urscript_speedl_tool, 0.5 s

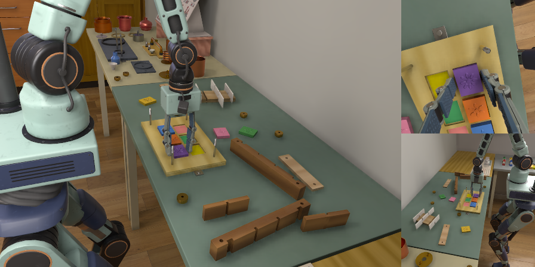R -30 527 800, 0 100 -1, -92 0 -38, 51. Base. Camera 564, 3 51 86, 100 -6 0

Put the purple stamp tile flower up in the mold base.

speedl(in_tool([-0.004, 0.000, -0.031, 0.00, 0.00, 0.00]), a=5)
rq_move(161)
set_base([0.000, 0.000, 0.000])
